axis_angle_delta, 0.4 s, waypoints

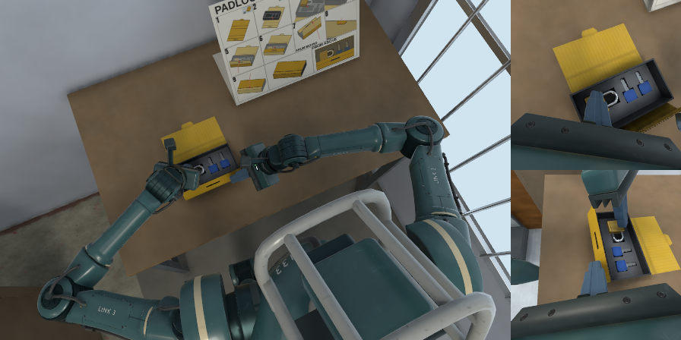R 379 101 56, 5 67 -74, 96 18 23, 0. L 444 225 34, 44 -19 -88, -43 -90 -1, 0. Base. Camera 103 127 1030, 28 -8 -96, -24 -97 1

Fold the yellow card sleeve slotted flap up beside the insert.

right position: -1.0 -0.2 -1.6; rotation: 0.70 -0.69 0.18 3.7; gripper: 0.1
left position: -0.1 0.0 -0.4; rotation: 0.11 0.99 0.00 0.6
base: 0.0 0.0 0.0
